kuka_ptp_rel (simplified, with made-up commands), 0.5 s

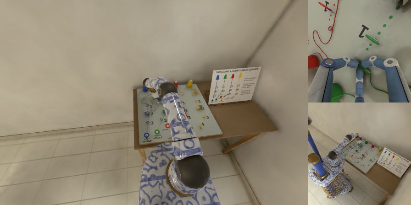R joints -4 74 16 55 -51 66 -56, 666 -6 785, 3 -49 -87, -4 87 -49, 11, tips 0 -13 132, 12 7 132, -12 7 132. Torso joints 551. Base. Head -6 51. Camera 15 143 1569, 62 -7 -78, -11 -99 0

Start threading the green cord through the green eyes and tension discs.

GRIP(6.7)
